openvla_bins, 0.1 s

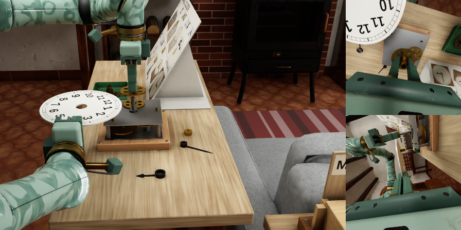R -199 17 818, -8 -46 88, -2 89 46, 3. L -101 -75 990, -1 89 46, -7 -46 89, 20. Base. Camera 1304, 1 -89 -46

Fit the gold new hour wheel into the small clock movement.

128 128 128 128 128 128 0 129 129 129 128 128 128 0 128 128 128
